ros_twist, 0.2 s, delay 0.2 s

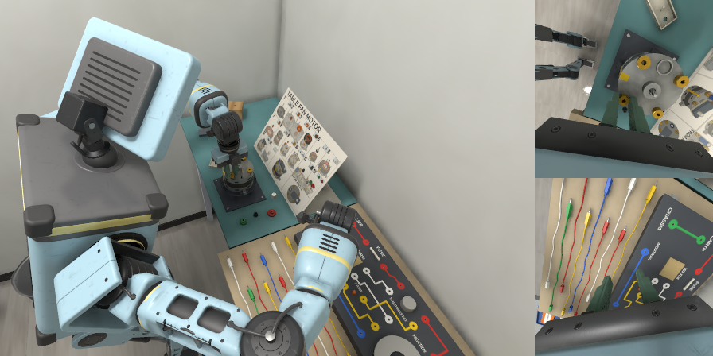R 496 -356 1013, -1 -1 -100, 86 52 -1, 42. L 432 75 993, 0 -1 -100, 100 7 -1, 18. Base. Camera 158 -608 1794, 35 56 -75, 87 -50 3

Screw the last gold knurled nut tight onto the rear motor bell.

right_twist: {linear: {x: 0.000, y: 0.000, z: 0.000}, angular: {x: 0.00, y: 0.00, z: 0.00}}
right_gripper: {position: 0.042}
left_twist: {linear: {x: 0.000, y: 0.000, z: 0.000}, angular: {x: -0.01, y: -0.03, z: -2.16}}
left_gripper: {position: 0.000}
cmd_vel: {linear: {x: 0.000, y: 0.000}, angular: {z: 0.00}}
